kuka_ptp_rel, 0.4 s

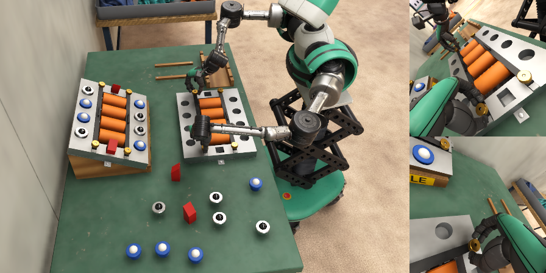R joints 105 13 -95 90 61 -105 118, 545 -5 55, 0 0 -100, 72 -70 0, 23, tips 15 29 124, 24 67 125, 6 66 124, -10 42 57, -22 42 52. L joints 86 59 -68 69 116 -92 -83, 544 335 55, 0 0 -100, 6 100 0, 25, tips 17 -27 124, 24 -67 125, 7 -67 125, -10 -42 58, -22 -41 53. Torso joints 188. Base. Camera 657 1311 1061, -8 -71 -70, -99 12 0

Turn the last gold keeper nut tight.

R: PTP_REL {A1 1.13, A2 15.79, A3 -0.81, A4 13.78, A5 -3.47, A6 28.16, A7 -38.89}
R: GRIP(22.5)
L: PTP_REL {A1 -3.80, A2 15.89, A3 -0.54, A4 25.05, A5 -13.93, A6 28.97, A7 50.43}
L: GRIP(26.9)
L: SET_thumb({thumb_x -1.0, thumb_y 0.9, thumb_z 0.0})
L: SET_index({index_x 0.0, index_y 0.2, index_z 0.9})
L: SET_ring({ring_x 0.1, ring_y 0.8, ring_z 3.4})
L: SET_little({little_x -0.2, little_y 0.1, little_z 3.0})
